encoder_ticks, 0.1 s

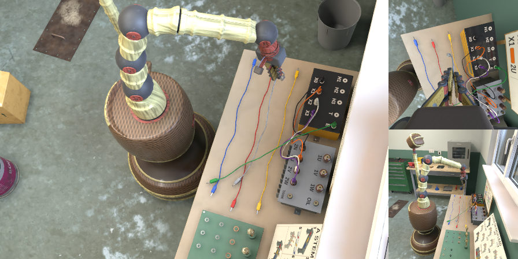R joints -2 10 0 99 0 63 -62, 592 17 254, 14 0 -99, 89 -44 12, 3. Torso joints 31. Camera 609 -799 1788, -19 35 -92, 98 9 -17
2027,2157,2049,3179,2044,2763,1340,3,31

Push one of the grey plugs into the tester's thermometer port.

2001,2181,2063,3177,2050,2768,1313,0,31
